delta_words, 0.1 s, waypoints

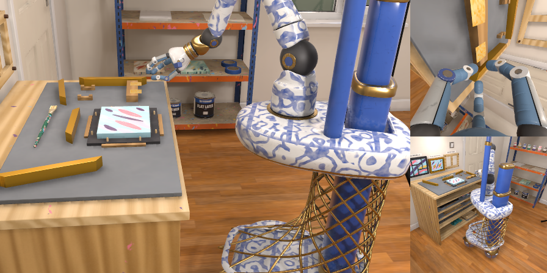R -171 519 1586, -83 56 1, -49 -72 50, 27, tips 0 -10 147, 20 12 147, -28 16 147. Base. Camera 1391, 2 43 90, 100 -3 0

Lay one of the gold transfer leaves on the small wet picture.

R left 26 down 32 near 1 tipaway 0 close 1t500500500i500500500m500500500 B500500500
